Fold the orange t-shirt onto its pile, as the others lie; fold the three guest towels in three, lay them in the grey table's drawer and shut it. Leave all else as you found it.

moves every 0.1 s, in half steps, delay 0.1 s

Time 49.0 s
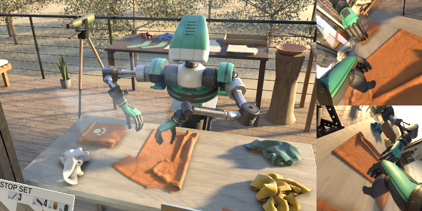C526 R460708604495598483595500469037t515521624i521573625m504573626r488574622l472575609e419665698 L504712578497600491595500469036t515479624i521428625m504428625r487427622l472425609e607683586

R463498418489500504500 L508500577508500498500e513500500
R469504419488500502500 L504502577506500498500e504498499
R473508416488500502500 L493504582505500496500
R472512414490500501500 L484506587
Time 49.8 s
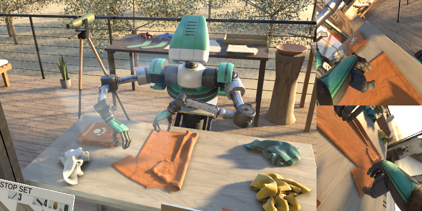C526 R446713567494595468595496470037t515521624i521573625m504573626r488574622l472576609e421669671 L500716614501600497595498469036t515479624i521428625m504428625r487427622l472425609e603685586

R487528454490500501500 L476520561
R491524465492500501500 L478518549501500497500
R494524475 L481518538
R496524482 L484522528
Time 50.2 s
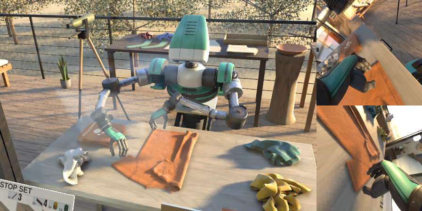C526 R443719557494593463596495471037t515521624i521573625m504573626r488574622l472576609e425672661 L494720627503600499595497469036t515479624i521428625m504428625r487427622l472425609e592688587

R498524486 L488524523
R499522490 L489522518
R500522494 L490518514
R501518496 L494516513
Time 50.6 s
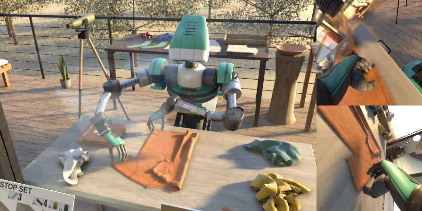C526 R443724555494593463596495471037t515521624i521573625m504573626r488574622l472576609e427674659 L492725631503600499595497469036t515479624i521428625m504428625r487427622l472425609e589691589

R499514496 L495514510
R499510498 L496510506
hold
L500502500
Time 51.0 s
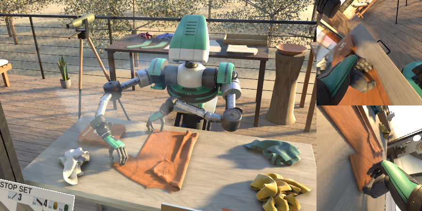C526 R443727554494593463596495471037t515521624i521573625m504573626r488574622l472576609e427675658 L491727632503600499595497469036t515479624i521428625m504428625r487427622l472425609e588692589

L500500500
R500500500
hold
R502502499 L500502500
R499504498 L500504500
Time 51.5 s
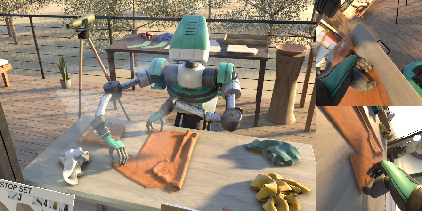C526 R443727554494593463596495471037t515521624i521573625m504573626r488574622l472576609e427675658 L490728632503600499595497469036t515479624i521428625m504428625r487427622l472425609e588692589

R499506498 L500506500
R499504498 L502508499
R499504498 L502508499500500500500
R499506498 Li500499500
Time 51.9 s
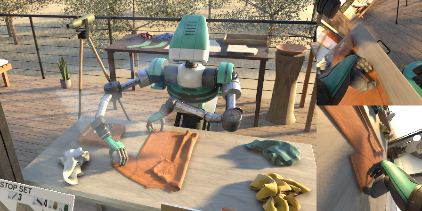C526 R443728553494593463596495471037t515521624i521573625m504573626r488574622l472576609e428676657 L490728632502600500595498469035t515479624i521428625m504428625r487427622l472425609e588693590

R499506498 L502506499m500499501
R499506496
hold
Lt501500500
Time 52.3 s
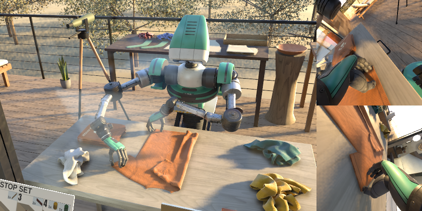C526 R443729553494592462596495471037t515521624i521573625m504573626r488574622l472576609e428676657 L490728632502600499595498469036t515479624i521428625m504428625r487427622l472425609e588693590

Li500499501
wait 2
R501506497t500506500i500496500m500494500r500494500l500495500 Lt500495500i500505500m500504500r501506500l500505500
R503508497501500502500 L504508499i500506500m500505500
R505508496t501506500i500496500m500494500r500494500l500495500 L506508498t500495500i500506500m500505500r500506500l500505500
R504508499t501505500i500496500m500494500r500494500l500495500 L508508498t500496500i500506500m500505500r500506500l500505500
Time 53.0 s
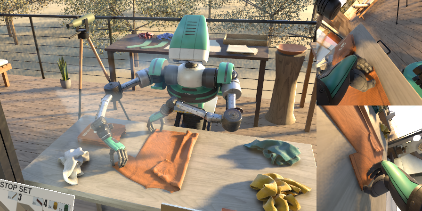C526 R443729553493592462596495471028t514526624i521570625m504567626r488568622l472571609e428676656 L491728632501600500595499469027t515475624i521433626m504432625r488433622l472430609e589693590

R503508497501502502500t501505500i500496500m500494500r500494500l500495500 L508506498t500496500i500506500m500505500r500506500l500505500
R503508497t500505500i500496501m500494500r500494500l500495500 L508508498t500496500i500507500m500505500r500506500l500505500
R503508497t500505500m500494500r500494499l500495500 L508508498t500496500i500507500m500505500r500506500l500505500
R501508497t500505500i501496501m500494500r500494499l500495500 L508508498t500496500i500507500m500505500r500506500l500505500
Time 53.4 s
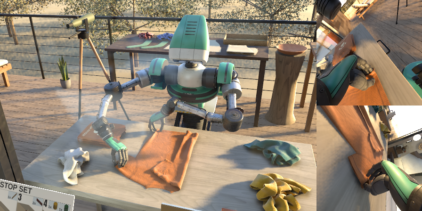C526 R444729552493592462595495470017t515530625i520565625m504561626r488561622l472565609e428676656 L492728632501600500595499469017t515471624i521439626m504438625r488440622l472436609e590693589

R501510497t500505500i501494500m500494500r500494500l500495500 L508508498t500495500i500507499m500505500r500506500l500505500
R503510497t500505500i500494500m500494500l501495500 L508506498t500495500i500507499m500505500r500506500l500505500
R504510499t500505500i500493500m500494500r500495500l501495500 L507508496t500495500i500506500m500505500r500506499l500505500
R502510499t500505500i500494500m500494500r500495500l500495500 L505508496500500500500t500495500i500505500m500505500r500506499l500505500
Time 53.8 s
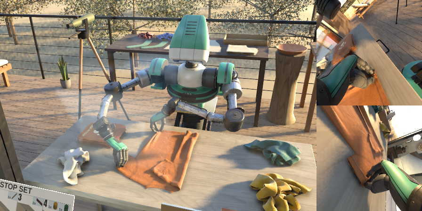C526 R446729552493592462595495471003t515537625i521558626m504552626r488554622l473558609e428676656 L493728631502600499595498469004t515465625i521447626m504445625r487448622l472443609e591693589

R499510498t500506499i500493499m500494499r500495500l500495500 L506508498t500494500i500506499m500505500r500505500l501506500
Rt500506500i500498499r500495500l500495500 Lt500493500i500503499m500505500l501506500
R497510499t500508499l500495500 L504508499t500497499m500506499r500502500
Rt501511497i500494498m501495498l500496500 Lt500495499i499504499m500502499l500503500
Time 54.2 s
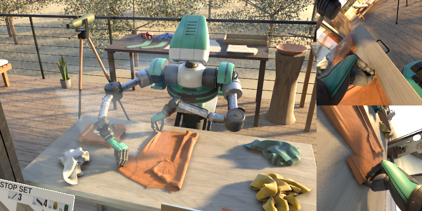C526 R446729552493592462595495470000t515538626i521556626m503549626r488548622l472552609e429676656 L494728631501600499595499469000t515463626i522448626m504448626r487452622l473449609e592693589

Rt503525489i499485495m502491496 L501508497501500497500t502480493i499512496m500505497
Rt505537479i499477491m502487493 Lt504465484i498519491m501508495
Rt505540476i499476489m501486492 Lt506456476i497524488m501512494
Rt505541476 L502506499
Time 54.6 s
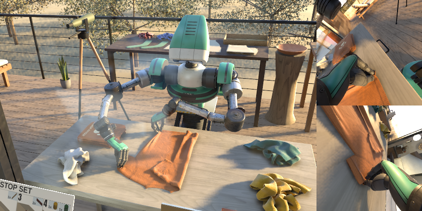C526 R446729552493592462595496470000t515541625i519554626m504549627r488547622l472549609e429676656 L494728631501600500595499469000t515462625i521448626m504448626r487452622l472451609e592693589

hold
Ri499476488 Lt506457476i497526487
Lm502512494
R498506501
R499502503503500503500 L501504497500500500500
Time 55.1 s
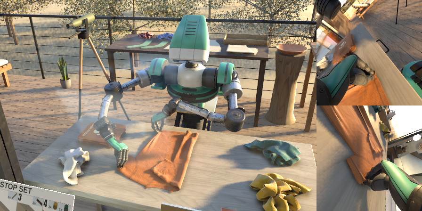C526 R446728551493592462595496470000t516541625i521554626m505549627r488547622l472549609e429676656 L494728631501600500595499469000t515461625i521448626m501450625r487453622l472451609e592693589

R501494502 L501502497501500502500
R504484499502500506500 L502498499501500504500
R510472497502500506500 L504494499501500504500
R514464498502500508500 L506492498502500506500t506457476
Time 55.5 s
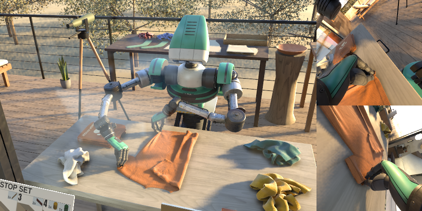C526 R447727552490593464595498470000t517541625i522554626m505549627r488547622l472549609e428675656 L494728631500600500595500469000t515461625i521448626m502450625r487453622l472451609e593693589

R518462496502500508500 L506490498502500508500i497527486
R520462496502500508500 L506488500502500508500
R521464493502500508500 L508488499502500506500
R523466493503500510500 L508488498502500508500
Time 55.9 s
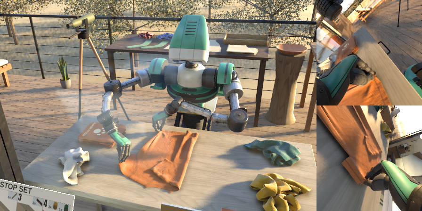C526 R450719551485593465595504470000t517541625i522554626m505549627r488547622l472549609e429671654 L495726630495600502595505469000t515460625i521447626m502451625r487453622l472451609e596693589

R527470491503500510500 L508490498502500508500
R529470491503500510500 L510490497503500510500
R533472491503500510500e511474482 L511490496504500511500
R537474490503500510500 L514492498504500511500
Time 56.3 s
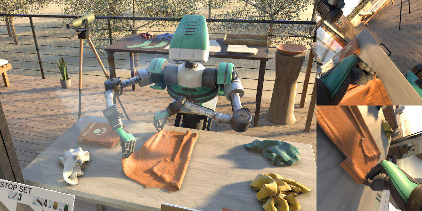C526 R456712549478592468595512471000t517541625i522554626m505549627r488547622l472549609e431666650 L497723630488599504594512469000t515460625i522447626m502451625r487453622l472451609e603694590

R538474488503500510500 L513492496504500511500
R542478486503500510500 L513492496504500511500
R544480486503500510500 L513494496505500509500
R546482485503500510500 L516494497505500509500
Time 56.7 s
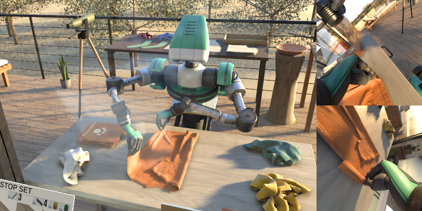C526 R464707546472591470594520471000t517541625i522554626m505549627r488547622l472549609e435662644 L499721629480598506593521470000t515460625i522447626m502451625r487453622l472451609e610695592

R544484486503500510500 L513494496503500510500
R539486489502500508500 L511496496502500508500
R529490493502500506500 L510496499502500506500
R521494493 L508498498502500506500
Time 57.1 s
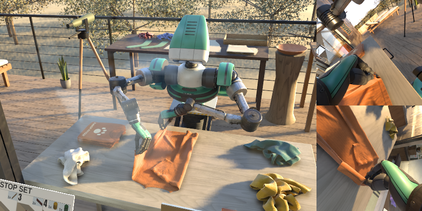C526 R472704544466590472592526472000t517541625i522554626m505549627r488547622l472549609e439660640 L501720628475596509592527470000t515460625i522447626m502451625r487453622l472451609e615696593

R513496496499500503500
hold
hold
hold
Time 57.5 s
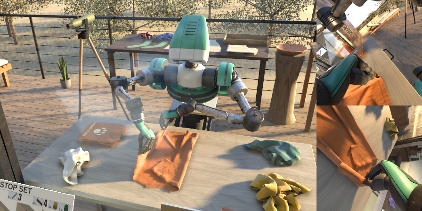C526 R475703543464589471592528471000t517541625i522554626m505549627r488547622l472549609e441659638 L502720628472596509591529470000t515460625i522447626m502451625r487453622l472451609e617696594

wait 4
R500500500
hold
hold
R506500498503500501500 L503500501
R512500498 L504500501501500502500
